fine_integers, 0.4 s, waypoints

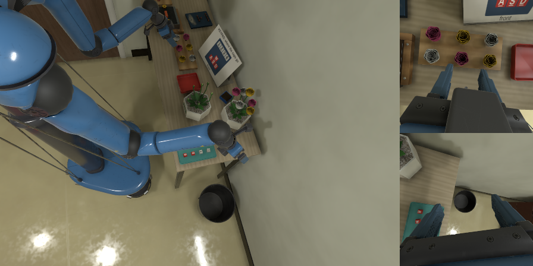R 590 -352 1033, 49 -13 -86, 29 -91 30, 94. L 514 359 919, 49 -6 -87, -14 -99 0, 52. Base. Camera 260 -533 1856, 23 32 -92, 95 -29 14
58976,-35240,103268,27801,5263,6858,9400,51413,35912,91902,30011,-2062,7903,5201,0,0,0

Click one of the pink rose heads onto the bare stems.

58973,-35214,103282,27799,5264,6862,9400,55012,36687,84607,29989,-2063,7927,5201,11,19,1
